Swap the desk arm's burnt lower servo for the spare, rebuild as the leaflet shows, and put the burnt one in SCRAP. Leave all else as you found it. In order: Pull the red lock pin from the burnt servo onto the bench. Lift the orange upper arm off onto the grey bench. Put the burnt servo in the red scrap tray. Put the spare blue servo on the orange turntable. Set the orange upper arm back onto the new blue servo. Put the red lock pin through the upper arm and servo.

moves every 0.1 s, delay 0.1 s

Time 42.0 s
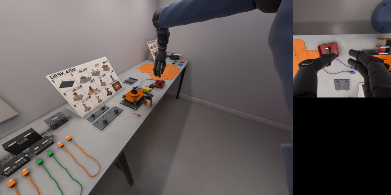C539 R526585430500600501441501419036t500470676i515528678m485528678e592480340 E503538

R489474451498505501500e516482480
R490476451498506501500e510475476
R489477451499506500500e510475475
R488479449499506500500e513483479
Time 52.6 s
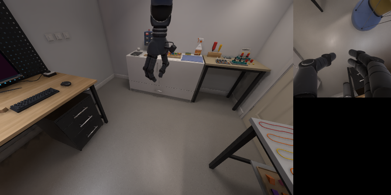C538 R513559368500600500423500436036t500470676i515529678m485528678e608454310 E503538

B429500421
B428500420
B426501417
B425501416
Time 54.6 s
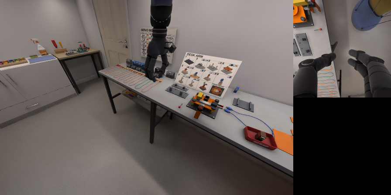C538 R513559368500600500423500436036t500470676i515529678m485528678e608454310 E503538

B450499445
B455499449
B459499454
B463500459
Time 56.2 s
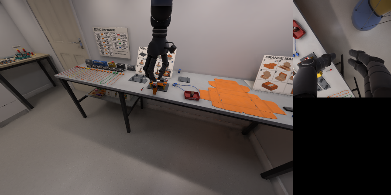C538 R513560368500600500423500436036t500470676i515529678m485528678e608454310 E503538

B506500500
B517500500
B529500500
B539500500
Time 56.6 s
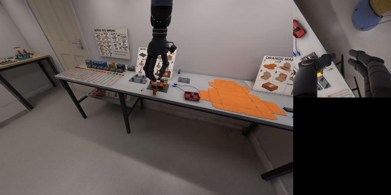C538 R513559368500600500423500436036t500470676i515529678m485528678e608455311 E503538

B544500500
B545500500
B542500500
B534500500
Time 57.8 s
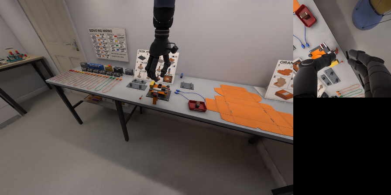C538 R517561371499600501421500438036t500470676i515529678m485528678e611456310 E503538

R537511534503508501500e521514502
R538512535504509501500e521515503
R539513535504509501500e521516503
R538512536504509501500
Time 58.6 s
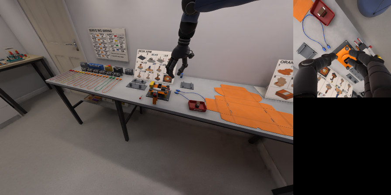C538 R547571400496600508409500458036t500470676i515529678m485528678e627469313 E503538

R538513535504509501500
R538513536504509501500
R536514538505508500500
R533514539505508500500e508525514
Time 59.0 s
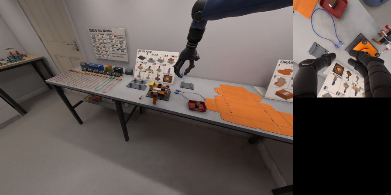C538 R567578418496599514404500472036t500470676i515529678m485528678e632476315 E503538

R530516541504508500500e508531519
R529518543504508501500e503529521
R526519544504508500500
R522519544505507500500
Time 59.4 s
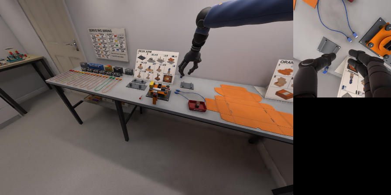C538 R581586436496598519401500483036t500470676i515529678m485528678e635486322 E503538

R518520546505506500500e493534527
R516522547504506500500e489537530
R513524548504506499500e482533530
R511523548505505499500e477528529
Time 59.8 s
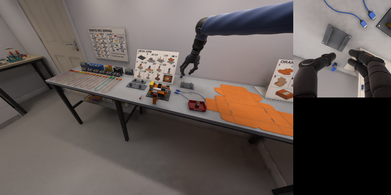C538 R589594453497597523400499492036t500470676i515529678m485528678e630498333 E503538

R509520544504505499500e475526526
R508517539504505499500e477530526
R505513529e484531521
R503509519503502500500
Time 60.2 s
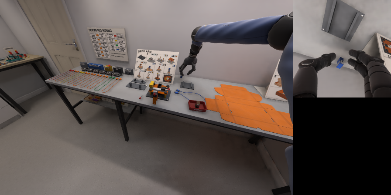C539 R594605473500597526400500500036t500470676i515529678m485528678e620509344 E503538

R501503511
R499500506
hold
R499499500
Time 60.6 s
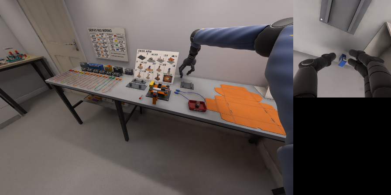C539 R596609481500596529400499502036t500470676i515529678m485528678e617514347 E503538

hold
hold
hold
hold
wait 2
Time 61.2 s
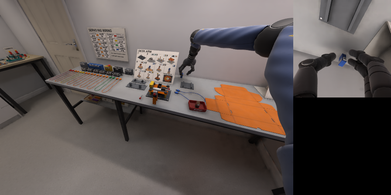C539 R596609481500596529400500502036t500470676i515529678m485528678e617514347 E503538

R498497499
hold
R499498499
hold
R499499500500501500500
R497499503500504500500
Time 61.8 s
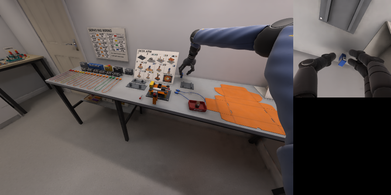C539 R596609481500596529400500502036t500470676i515529678m485528678e617514347 E503538

R496501506500507499500
R495502509501510499500
R495503510501511499500
R495503510500512500500
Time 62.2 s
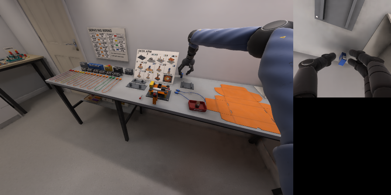C539 R595610484503596529401500512036t500470676i515529678m485528678e613516350 E503538

R495503510500512500500
R496503510500511499500
R498503510501510499500
R499505511501509499500
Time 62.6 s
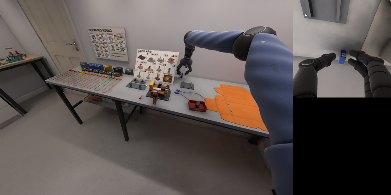C539 R594612489508596528404500529036t500470676i515529678m485528678e603521355 E503538

R502505511500508499500
R502506510500506500500
R502505509501505500500
R502502505501504499500
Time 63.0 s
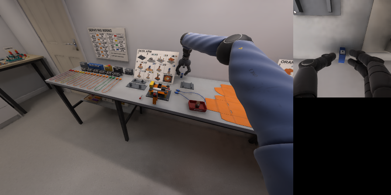C539 R595615494511596526408500540036t500470676i515529678m485528678e592527360 E503538

R500501502500503499500
hold
R499499499
hold
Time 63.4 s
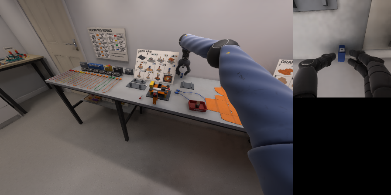C539 R595617496513596526410500544036t500470676i515529678m485528678e585531363 E503538

hold
hold
R499500495
R499500494
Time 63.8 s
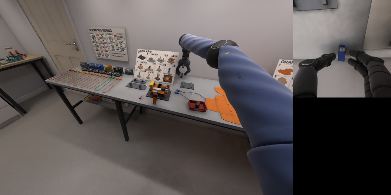C539 R595617496513596526410500544036t500470676i515529678m485528678e584531363 E503538

R500499495501500500500
hold
hold
hold
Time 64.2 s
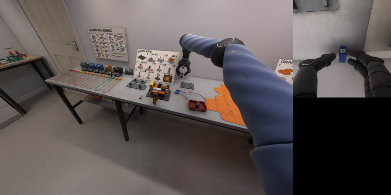C539 R596617496513595527410500544036t500470676i515529678m485528678e588530362 E503538

hold
hold
R499499496
hold
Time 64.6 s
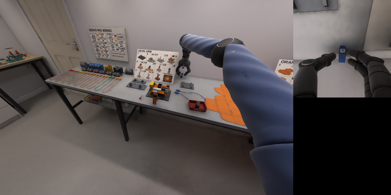C539 R596617496513595527410500544036t500470676i515529678m485528678e588530362 E503538

R500498497
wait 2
Rt500504500i500496500m500497500
Rm500496500
Rt500504500i500495500m500496500
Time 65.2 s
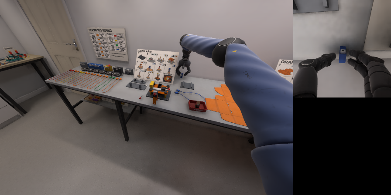C539 R596617495513595527410500544035t500471676i515528678m485528678e589529361 E503538

Rt500504500i500495500m500496500
Rt500504500i500496500m500496500
Rt500504500i500495500m500496500
Rt500504500i500495500m500496500
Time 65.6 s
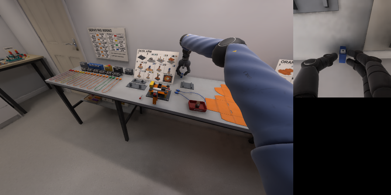C539 R596617495513595527410500544024t500476676i515522678m485523678e589529361 E503538

Rt500504500m500496500
Rt500504500i500495500m500496500
Rt500501500i500499500m500501500
Rt500504498i500497498m500498499
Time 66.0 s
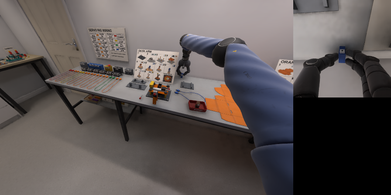C539 R596617495513595527410500544017t500479677i515518679m485520678e589529361 E503538

Rt500508497i500494498m500495498
Rt500509496i500492497m500493497
Rm500493498
Rt500509497m500493498
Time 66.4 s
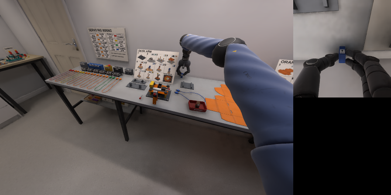C539 R596617495513595527410500544016t500481676i515518678m485519677e589529361 E503538

hold
hold
R499492497
R500485496
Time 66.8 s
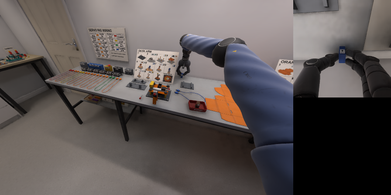C539 R596617495513595527410500544016t500481676i515518678m485519678e589529361 E503538

R504481491
R507482487
R509486487
R506490490
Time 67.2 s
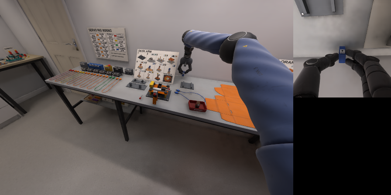C539 R598610492513595527410500544016t500481676i515518678m485519678e594524359 E503538

R502494494
hold
hold
hold
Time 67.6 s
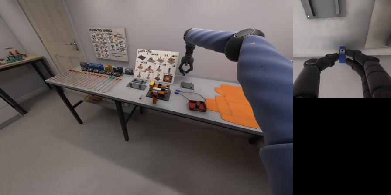C539 R599608491513595527410500544016t500481676i515518678m485519678e598522357 E503538

hold
hold
R497496488500499500500
R494493476500498500500e529486486
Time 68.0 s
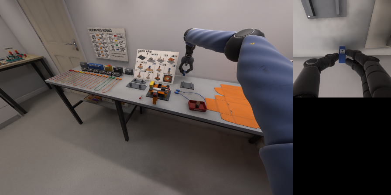C539 R599608490513595527410500543016t500481676i515518678m485519678e598522357 E503538

R491488462500496500500
R487486453500495501500
R486485449500495501500
R486485447500495501500e542485471
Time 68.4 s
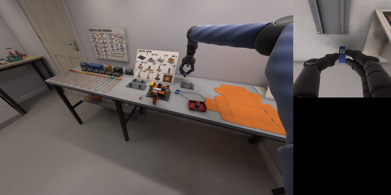C539 R596605477512595528408500539016t500481676i515518678m485519678e617513347 E503538

R482485447499495501500e535486473
R479484449499495501500e526482475
R473485453499496501500e513476479
R466485456498497501500e506480485
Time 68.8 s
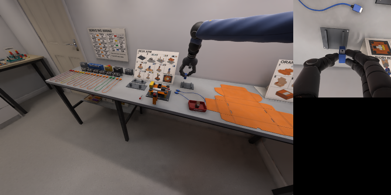C539 R587598453510595530405499532016t500481676i515518678m485519678e633504334 E503538

R459486461498499501500e499487493
R455487467e489483498
R450489473499501500500e477476502
R447488477499502500500e472479507
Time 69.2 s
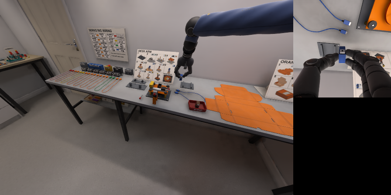C539 R570592437509595530405499530016t500481676i515518678m485519678e633495328 E503538

R447489479499503500500e472487510
R447489480499503501500e468483509
R448489480499503501500e463476505
R447489480e463480506
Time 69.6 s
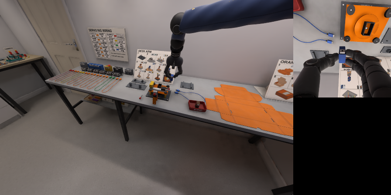C539 R548588428510595529406499534016t500481676i515518678m485519678e621486331 E503538

R451497481500502500500e470492510
R460505484500502500500e476501513
R473511489e484505512
R484512493e492507509
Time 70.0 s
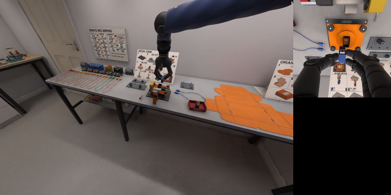C538 R531588422511595529407499537016t500481676i515518678m485519678e608480334 E503538

R491508496
R495505497
hold
hold
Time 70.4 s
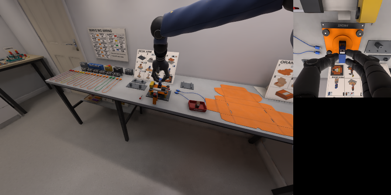C539 R526593420511595529407499537016t500481676i515518678m485519678e605481336 E503538

hold
hold
R499499499
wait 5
R499498500
hold
hold
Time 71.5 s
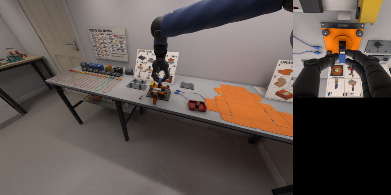C538 R526593420510595529407499537016t500481676i515518678m485519678e605482336 E503538

R499499499
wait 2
R498500498
R498502497499500501500
R499503497
R500503498
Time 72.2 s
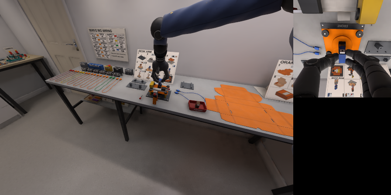C538 R526594420510595529407499537016t500481676i515518678m485519678e605482337 E503538

R499502498
R498502498
R499502499
R499502499
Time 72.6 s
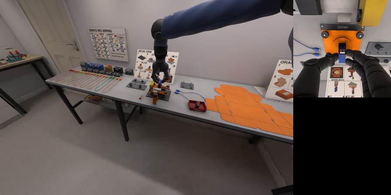C539 R526595419510596528407498537016t500481676i515518678m485519678e606483337 E503538

hold
R499499499
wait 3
R499503499
R499507499
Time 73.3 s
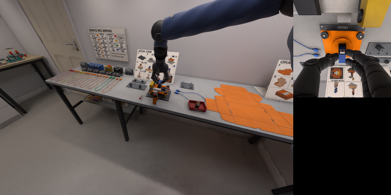C538 R526597419510596528407498537016t500481676i515518678m485519678e606484338 E503538

R499508499
R499505499
hold
R499499499
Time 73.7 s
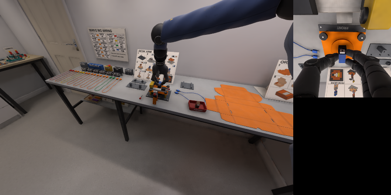C539 R526600419510596528407499537016t500481676i515518678m485519678e606486339 E503538

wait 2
Rt500504499i500496499m500496499
Rt500501500i500499500m500499500
Rt500498500i500502500m500502500
Rt500497500i500503500m500503500
Rt500496500i500504500m500504500
Rt500492500i500508500m500508500
Rt500490500i500510500m500509500
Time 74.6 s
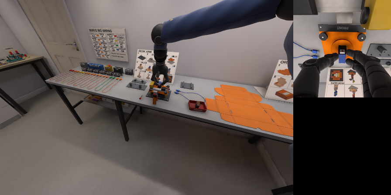C538 R526600419510596528407499537022t500478676i515521678m485522678e606486339 E503538

hold
Rt500495500i500505500
Rm500502500
R499493499
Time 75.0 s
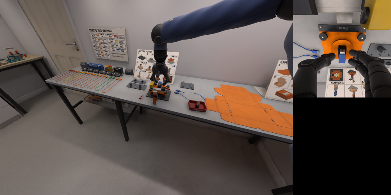C538 R526600419510596528407498537040t500468677i515530678m485531678e606486339 E503538

R499483499500499500500e500493495
R499471497e499486491
R498462494500499499500e498482488
R496458489501498499500e498480486
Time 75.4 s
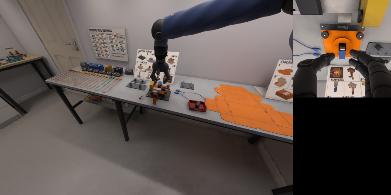C539 R526596419509596528407498536042t500467677i515531678m485531678e606482336 E503538

R493459482501498498500
R490464473502499498500e494471479
R486472464504499498500e490465474
R484480456504499498500e493471477
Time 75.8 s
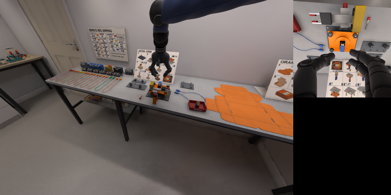C539 R524577412510595530406499534042t500467677i515531678m485532678e605471328 E503538

R482489452505500498500e490472477
R482498451505500498500e484471476
R481502449505500497500e482476481
R483510452507500497500e482486492
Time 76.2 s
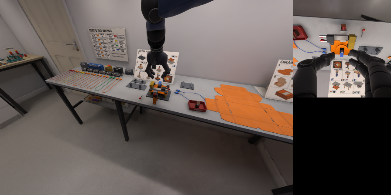C538 R517572392513591538406499533042t500467677i515531678m485532678e599456317 E503538

R485523457509500496500e474492502
R488535467511500496500e462498511
R492545480513500495500e452505521
R496547490512500495500e447511526
